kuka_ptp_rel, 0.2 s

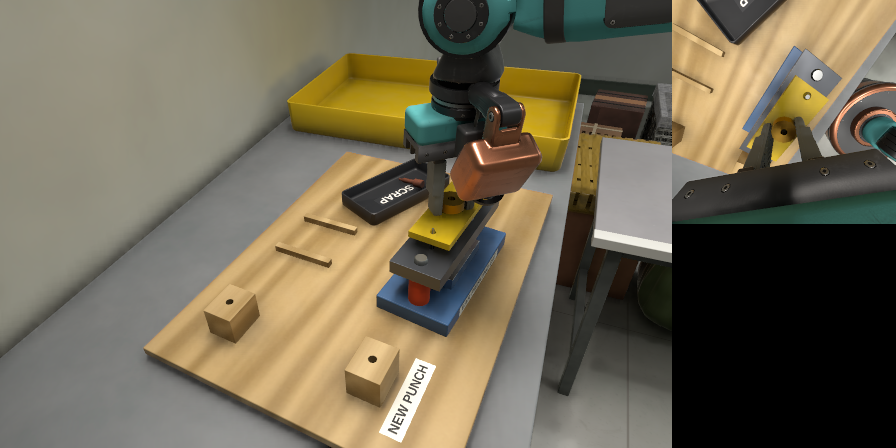R joints -7 2 97 0 80 -129, 675 74 141, 1 0 -100, -69 -72 0, 30. Camera 511 548 480, 46 -65 -60, -84 -54 -6

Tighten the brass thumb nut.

PTP_REL {A1 -0.05, A2 0.01, A3 -0.01, A4 -0.13, A5 0.05, A6 20.94}
GRIP(0.5)
